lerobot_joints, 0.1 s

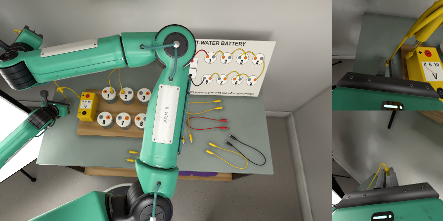R joints 121 33 -98 114 -130 81 54, 659 -103 532, 92 -4 -39, 18 -85 50, 11. L joints 53 21 -74 89 -151 49 38, 686 -41 61, 60 -43 -68, -58 -81 0, 11. Torso joints 641. Base. Camera 66 -291 1062, 34 -16 -93, -42 -91 1
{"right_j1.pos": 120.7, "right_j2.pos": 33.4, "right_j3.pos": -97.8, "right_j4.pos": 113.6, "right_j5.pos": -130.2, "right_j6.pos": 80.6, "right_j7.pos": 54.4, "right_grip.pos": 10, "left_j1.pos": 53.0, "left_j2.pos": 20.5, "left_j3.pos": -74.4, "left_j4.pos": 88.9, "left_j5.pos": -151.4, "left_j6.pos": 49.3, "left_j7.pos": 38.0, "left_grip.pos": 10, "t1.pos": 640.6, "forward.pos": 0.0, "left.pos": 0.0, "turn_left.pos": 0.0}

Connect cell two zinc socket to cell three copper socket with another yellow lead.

{"right_j1.pos": 121.9, "right_j2.pos": 32.6, "right_j3.pos": -97.1, "right_j4.pos": 112.1, "right_j5.pos": -128.9, "right_j6.pos": 80.7, "right_j7.pos": 53.1, "right_grip.pos": 0, "left_j1.pos": 53.0, "left_j2.pos": 20.7, "left_j3.pos": -74.2, "left_j4.pos": 89.7, "left_j5.pos": -151.3, "left_j6.pos": 52.4, "left_j7.pos": 39.3, "left_grip.pos": 0, "t1.pos": 640.4, "forward.pos": 0.0, "left.pos": 0.0, "turn_left.pos": 0.0}
